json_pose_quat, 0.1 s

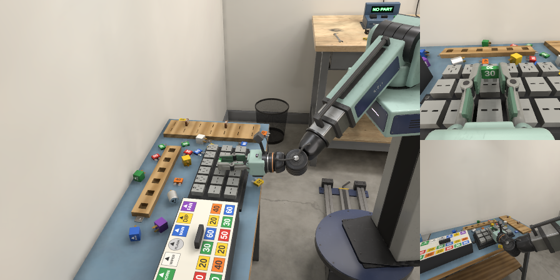R 642 193 903, 97 -23 -8, -23 -97 1, 28. Base. Camera 674 1113 1588, 0 -84 -54, -100 3 -6
{"arm": {"position": [0.642, 0.193, 0.903], "rotation": [0.081, 0.730, -0.084, 0.673], "gripper": 0.028}, "base": [0.000, 0.000, 0.000]}

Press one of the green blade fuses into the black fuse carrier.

{"arm": {"position": [0.643, 0.194, 0.900], "rotation": [0.082, 0.732, -0.087, 0.671], "gripper": 0.000}}
